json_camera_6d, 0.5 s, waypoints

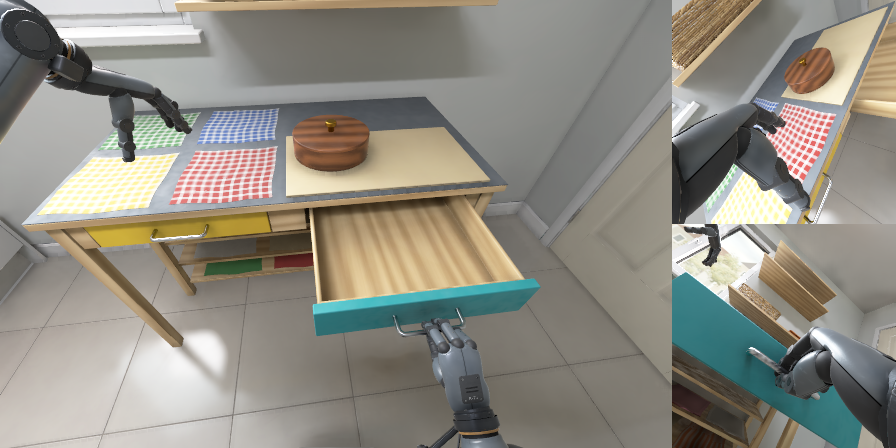R 182 203 529, -11 -34 93, -5 -93 -35, 0, tips 16 42 123, 24 52 123, 6 48 123, -14 43 56. L -332 -157 506, 0 71 71, -42 65 -64, 96, tips 17 13 122, 29 -106 123, 6 -107 125, -18 -107 121. Base. Head 0 45. Camera 1219, 0 -71 -71
{"right": {"position": [0.182, 0.203, 0.529], "rotation": [-0.992, 0.090, -0.085, -0.055, -0.934, -0.352], "gripper": 0.000, "thumb": [0.016, 0.042, 0.123], "index": [0.024, 0.052, 0.123], "middle": [0.006, 0.048, 0.123], "ring": [-0.014, 0.043, 0.056]}, "left": {"position": [-0.332, -0.157, 0.506], "rotation": [0.910, 0.292, -0.295, -0.415, 0.645, -0.641], "gripper": 0.096, "thumb": [0.017, 0.013, 0.122], "index": [0.029, -0.106, 0.123], "middle": [0.006, -0.107, 0.125], "ring": [-0.018, -0.107, 0.121]}, "base": [0.000, 0.000, 0.000], "head": [-0.002, 0.785]}

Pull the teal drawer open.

{"right": {"position": [0.184, 0.211, 0.513], "rotation": [-0.992, 0.089, -0.085, -0.054, -0.934, -0.354], "gripper": 0.000, "thumb": [0.021, 0.072, 0.108], "index": [0.023, 0.041, 0.118], "middle": [0.006, 0.037, 0.116], "ring": [-0.013, 0.043, 0.057]}, "left": {"position": [-0.333, -0.157, 0.505], "rotation": [0.910, 0.292, -0.295, -0.415, 0.647, -0.640], "gripper": 0.096, "thumb": [0.017, 0.013, 0.122], "index": [0.029, -0.106, 0.123], "middle": [0.006, -0.107, 0.125], "ring": [-0.018, -0.107, 0.121]}, "base": [0.000, 0.000, -0.001], "head": [0.000, 0.785]}
